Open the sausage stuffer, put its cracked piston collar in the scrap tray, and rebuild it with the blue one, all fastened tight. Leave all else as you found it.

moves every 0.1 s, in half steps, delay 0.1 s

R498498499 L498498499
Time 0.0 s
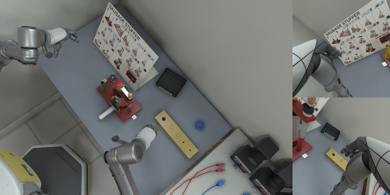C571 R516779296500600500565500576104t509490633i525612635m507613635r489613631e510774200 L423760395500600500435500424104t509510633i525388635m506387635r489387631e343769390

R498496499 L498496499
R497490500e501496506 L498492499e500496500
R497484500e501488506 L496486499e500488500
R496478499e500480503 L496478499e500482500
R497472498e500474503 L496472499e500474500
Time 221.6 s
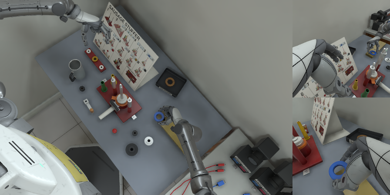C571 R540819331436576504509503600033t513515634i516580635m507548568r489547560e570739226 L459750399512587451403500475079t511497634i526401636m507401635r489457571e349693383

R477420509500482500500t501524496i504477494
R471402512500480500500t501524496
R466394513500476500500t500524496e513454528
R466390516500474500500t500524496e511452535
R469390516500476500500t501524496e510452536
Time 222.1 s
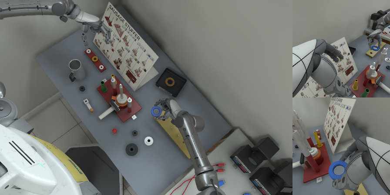C571 R533798333436577493492503600033t513515634i517579635m507549568r489547560e573729229 L459750399512587451403500475079t511497634i526401636m507401635r489457571e349693383

R468392514498476501500t501524496e507452536
R465392514498474501500t501524496
R460392518501474502500t501524496
R450400521501472502500t501524496
R435414529498470501500t501524496
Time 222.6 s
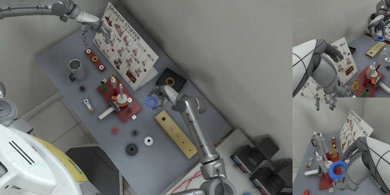C571 R524770338440577479470503595033t513515634i517579635m507549568r489547560e575717238 L459750399512587451403500475079t511497634i526401636m507401635r489457571e349693383

R422428535498470501500t501524496e479476589
R409452541500470500500t501524496e469484597
R400474543500470500500t501524496e459496603
R402494539501474502500t501524496e454508597
R414504534501480502500t501524496
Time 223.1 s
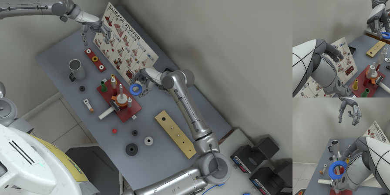C571 R503754347448577463445503584033t513515634i517579635m507549568r489547560e568711261 L459750400512587451403500475079t511497634i526401636m507401635r489457571e349693383

R437506525501486502500t501524496
R458504515500490500500t501524496
R481500506t501524496
R494500500t501524496
Rt501524496
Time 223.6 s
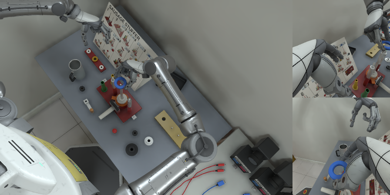C571 R488755353453576456435503576033t513515634i517579635m507549568r489547560e560713275 L459750400512587451403500475079t511497634i526401636m507401635r489457571e349693383

Rt502524496
Rt502528495i502473493
R502508496t503536491i504466488
R503518495t503538491i504465488
R502526496t503539490i504463487
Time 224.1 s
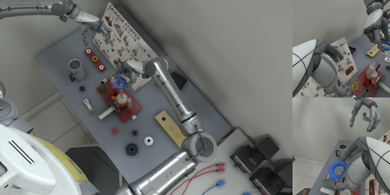C571 R488756353452576456435503576033t513515634i517579635m507549568r489547560e560714275 L459750400513587451403500475079t511497634i526401636m507401635r489457571e349693383

R502528496t504539490
R500530497t504539489
R500530497t504539489
R500532497t503539489
R500534497t503538490
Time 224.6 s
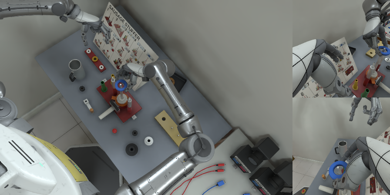C571 R489764353452576456435503576032t513516634i516579635m507549568r489547560e559719275 L459750400513587451403500475079t511497634i526401636m507401635r489457571e349693383

R500544497502500499500t503538490e491520505
R499556496t503538490e488526505
R499564496t503538490e485536504
R500568497t503538490e481542506
R500570497t503538490e480542504
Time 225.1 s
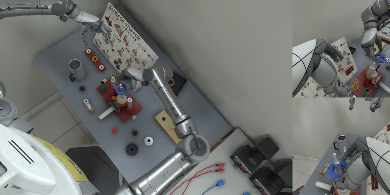C571 R488777353453577457435503576032t513516634i516579635m507549568r489547560e557725275 L459750400513587452403500475079t511497634i526401636m507401635r489457571e349693383

R500570497t503538490e478542505
R499570496t503538490e477542507
R500566497t503538490e477538507
R500560497t503538490e477534507
R500552497t503538490e477530507
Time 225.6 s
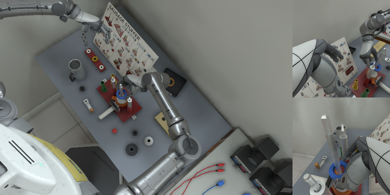C571 R488796353452576456435503576032t513515634i516579635m507549568r489547560e552736275 L459750400513587451403500475079t511497634i526401636m507401635r489457571e349693383

R500538497t503538490e481522506
R500524497t503538490e487514506
R500516497t503538490
R500512497t502538490
R500512497t502538490
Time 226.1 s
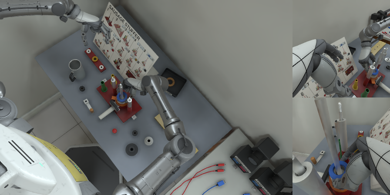C571 R489806353453577457435503576032t513515634i516579635m507549568r489547560e549741276 L459750400513587451403500475079t511497634i526401636m507401635r489457571e349693383

R500512497t502538490
R500512497t502538490
R500510497t502538490
R500510497t502538490
R500510497t502538490
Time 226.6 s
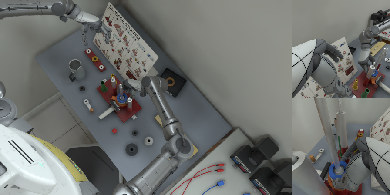C571 R489810353452577457435503576032t513515634i516579635m507549568r489547560e547743276 L459750400513587451403500475079t511497634i526401636m507401635r489457571e349693383

R500510497t502538490
Rt502538490
R499510496t502538490 L502500499
Rt502538490
Rt501530494i504471492
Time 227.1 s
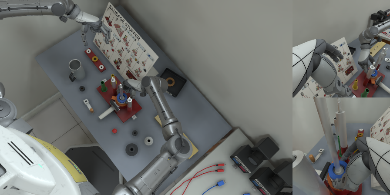C571 R488810354452577457435503576032t513515634i517579635m507549568r489547560e546744277 L459750399513587452403500475079t511497634i526401636m507401635r489457571e349693383

R500504494t500510499i501490498
R500500494t500499500i499500500
R499498496i498500500
R499496496i499501500
Rt500501500i500501500
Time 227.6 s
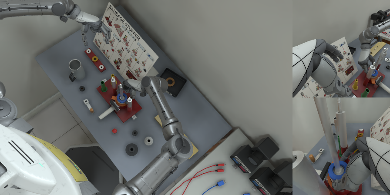C571 R489810354453577457435503576036t512512634i517580636m507549568r489547560e547744276 L459750400513586451403500475079t511497634i526401636m507401635r489457571e349693383

R500494497t500498500i500503500
R502486496t499496500i500507500m500499504r500498503
R502478493t499495500i500510500m500499506r500497507
R502474493t500498500i500507500m500500506r500497507
R503476495t500501500m500500507r500499507
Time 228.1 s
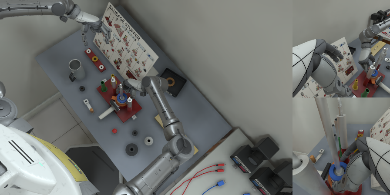C571 R489808353453577457435503576042t512509634i516588636m507548571r489545563e548743275 L459750400513587451403500475079t511497634i526401636m507401635r489457571e349693383

R502484496m500500506
Rm500499505r500500503
Rt500501500
Ri500499500
Rt501503500i500495500r500500501
Rt501507500i500492500
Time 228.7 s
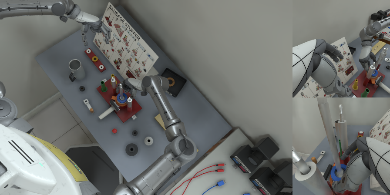C571 R489805353453577457435503576043t512510634i516591636m507547580r489544571e550741275 L459750400513587451403500475079t511497634i526401636m507401635r489457571e349693383

Rt502510500i500490500
Rt502509500i500489500
Rt501508500i500489500
Rt501507500i500494499
Rt501507500i500496499
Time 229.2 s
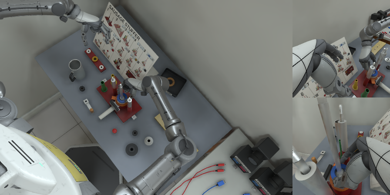C571 R489805353453577457435503576022t514522634i517575636m507547580r489544572e550741275 L459750399513587451403500475079t511497634i526401636m507401635r489457571e349693383

Rt500502500i501493499r500500499
Rt500499500i499500500r500499500
Rt500501500
Rt500503500i500499500
Rt501512498i502489498m500500498r500501498
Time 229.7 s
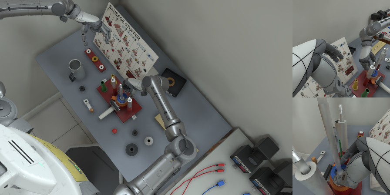C571 R489805353453577457435503576018t514525634i516572635m507547580r489543571e550741275 L459750399513587451403500475079t511497634i526401636m507401635r489457571e349693383

Rt500502500i500501500m499500500r500501500
Ri499504501
R499504498r500500501
R499510498m500500501
R499514496e491504508
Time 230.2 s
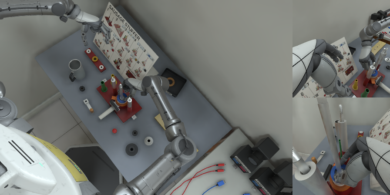C571 R489805353453577457435503576014t515529634i517572635m506547580r489544571e549741275 L459750399513587451403500475079t511497634i526401636m507401635r489457571e349693383

R499512496
R500516494
R500522494
R500526494
R500528494i498502500
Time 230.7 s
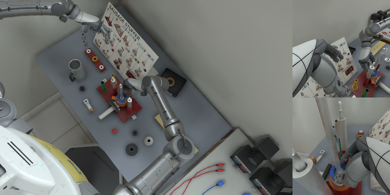C571 R489807353452577457435502576015t515528634i517571635m507547580r489544571e548742276 L459750399513587452403500475079t511497634i526401636m507401635r489457571e349693383

R500530494
hold
Ri498502500
Rt501509499i500494499m500500498r500500498
R502528493t501513498i500491498r500500497
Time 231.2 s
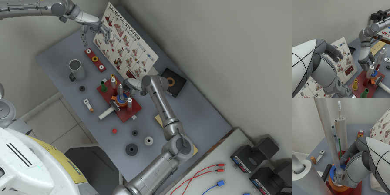C571 R489807353453576456435503576016t515527634i518571635m507547580r489544571e547742277 L459750399513587452403500475079t511497634i526401636m507401635r489457571e350693383

R502516490t501509498i500495499m500500498r500500498
R502502493t499499500i498506501m500500501r500500501
R506486500t498491501i498513502r500500502
R512474508t498489502i499512502r500500502
R518470511t499493501i499511501
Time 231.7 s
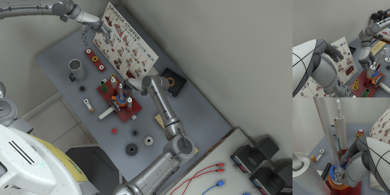C571 R490807354453577456435504576012t515530633i517569634m507547580r489544570e549742276 L459751400512586451403500475079t511497634i526401636m507401635r489457571e349693383

R518476511i500503500
R512486505
Ri500499500
hold
hold
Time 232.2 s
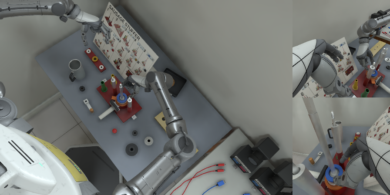C571 R493802356453577457435503576024t514523634i516579635m507547580r489544571e549739277 L459750400513587451403500475079t511497634i526401636m507401635r489457571e349693383

hold
hold
R492502494499500498500t501504500i500497500
R485504489495500497500t501506500i500495500
R481506484493500495500e498494507
R481508484495500494500t500503499e498494507
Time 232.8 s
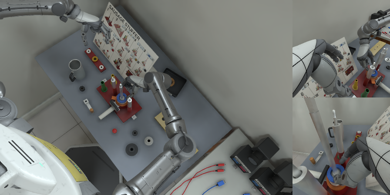C571 R491803355454576455435506576018t515527634i517575635m507547580r489544571e549739277 L459750399513587451403500475079t511497634i526401636m507401635r489457571e349693383

R486512486t501509498i501491498m500500498r500500498e495500507
R491514492499500498500t500501500i500498500m500500501r500499500
R495516494t500507498i500492498m500500499r500500499
R499514496t499496501i499503501m500500502r500500501
R502512496r500500501
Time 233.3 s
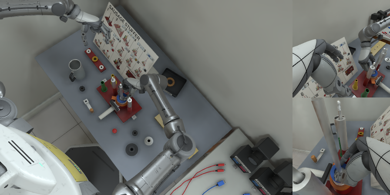C571 R489807353456576453435509576007t516534633i517568634m507547579r489543570e548739278 L459750399513587451403500475079t511497634i526401636m507401635r489457571e349693383

R502514496i499506501
R502516496499500498500i498507502
R502520496t500498501i498508502
R503520495500500500500t499498500i497509502
R503522495503500500500t500498500i497511502
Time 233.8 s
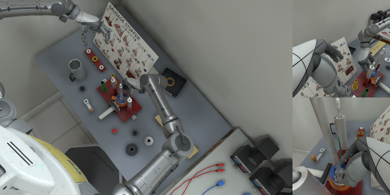C571 R488807353455576453435509576011t515530634i518566634m507547581r489543571e547740279 L459750399513587452403500475079t511497634i526401636m507401635r489457571e349693383

R503524495504500502500i496513502
R505524493504500502500i496514503
R503524495t500497501i496515503
Ri495516503
hold
Ri495518502
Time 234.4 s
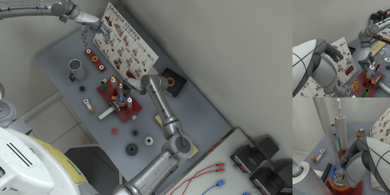C571 R489807353454576455435506576011t515530634i517567634m507547581r489543571e547741278 L459750399513587452403500475079t511497634i526401636m507401635r489457571e350693383

Rt499495502i495521502
R503514495t498490501i494526501
R503502495t498488501i494528501
R508490501504500499500t498487501i494528500
R514480507508500501500t500498500i495523500
R519474510510500502500t500503500i501494500
R519476507508500501500t501505499i503483500
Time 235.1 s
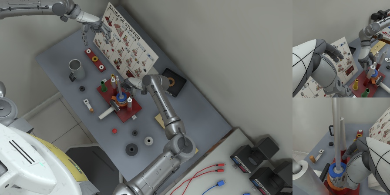C571 R491805355454577457435503576037t513518635i513597635m507547581r489543571e549741276 L459751400512586451403500475079t511497634i526401636m507401635r489457571e349693383

R513486502506500500500i503483500
Ri502491500
R502500499i501496500
hold
hold
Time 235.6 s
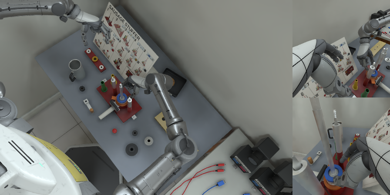C571 R493803356453579460435500576023t514523634i516579636m507547581r489543571e550740276 L459750400513587451403500475079t511497634i526401636m507401635r489457571e349693383

hold
R508492504
R519486510
R533482508
R544480497
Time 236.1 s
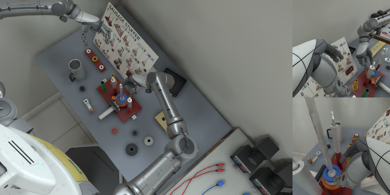C571 R495801357453579460435500576023t514523634i517579636m507547581r489543571e549739277 L459750399513587451403500475079t511497634i526401636m507401635r489457571e349693383

R554484470e526484478
R558490445e539490454
R561494427e545494438
R563496420e544494431
R561502417498502501500e540496427
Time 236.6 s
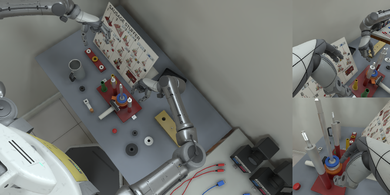C571 R509798349453579461435500576023t514523634i517579636m507547581r489543571e558736267 L459750399513586451403500475079t511497634i526401636m507401635r489457571e349693383

R555512414498504501500e535502423
R547528413500506500500e528508421
R540538414500508500500
R536546412498510501500
R533548415498512501500
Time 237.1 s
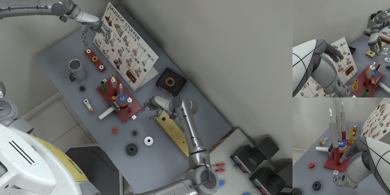C571 R523804327452579463439500579023t514523634i517578636m507547581r489543571e568736244 L459750399513587451403500475079t511497634i526401636m507401635r489457571e349693383

R531550413500512500500
R530550414500510500500e504510428
R528546421500510500500
R524538432500510500500
R518528450
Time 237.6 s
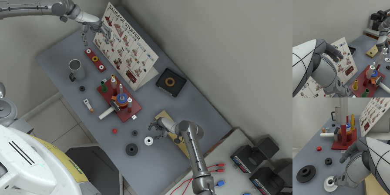C571 R531817305448579468447499585023t514523634i517578636m507547581r489543571e570739223 L459750399513587451403500475079t511497634i526401636m507401635r489457571e349693383

R511518467498504501500
R504510483
hold
hold
hold
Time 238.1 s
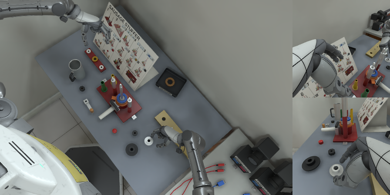C571 R534821297446579470451500587023t514523634i517578636m507547581r489543571e569741216 L459750399512587451403500475079t511497634i526401636m507401635r489457571e349693383

R487504500
R474512504
R467524504
R467530504
R479532503
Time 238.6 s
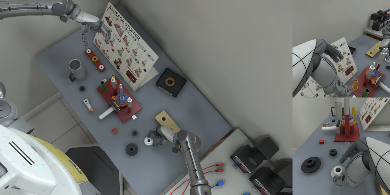C571 R529825298446578469451500587023t514523634i517578636m507547581r489543571e568743217 L459750399512587452403500475079t511497634i526401636m507401635r489457571e349693383

R490528501502500499500
R499516498
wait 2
Ri500498500
Rt501503500i500495500
Ri500495500
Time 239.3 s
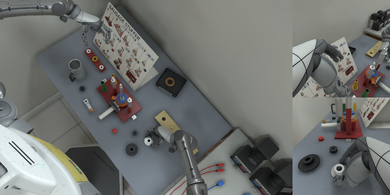C571 R527830299446579470451500587023t514523634i517578636m507547581r489543571e566747219 L459750399513587451403500475079t511497634i526401636m507401635r489457571e349693383

Rt501504501i500494500
Rt501503501i500494500
Rt501504500i500494500
Rt501502500i500497500
Rt501508498i501493498m500500499r500500499
